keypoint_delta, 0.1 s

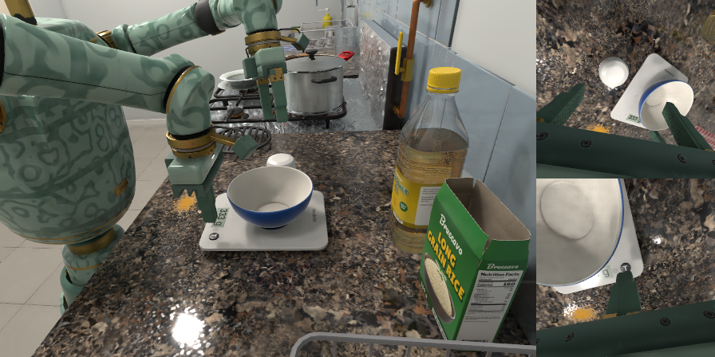R -127 321 435, -1 100 1, -13 1 -99, 0. L -8 230 633, 7 96 -27, 24 -28 -93, 110. Camera 1299, -5 51 86, 100 9 0

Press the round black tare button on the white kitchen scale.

R500505500500499499500499499 L500500499500501501500500501
